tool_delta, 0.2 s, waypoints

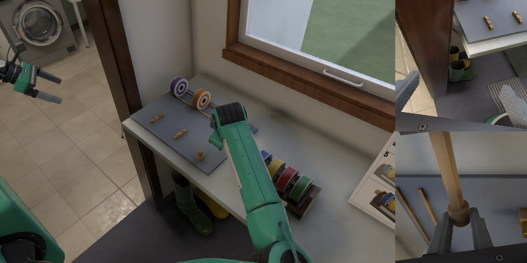R 66 675 620, 0 89 45, -64 34 -68, 24. L -498 557 760, 69 68 25, 34 0 -94, 110. Camera 741, -2 71 70, 100 3 0

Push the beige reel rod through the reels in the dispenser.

R549501484500501500490 L500500500499500500500
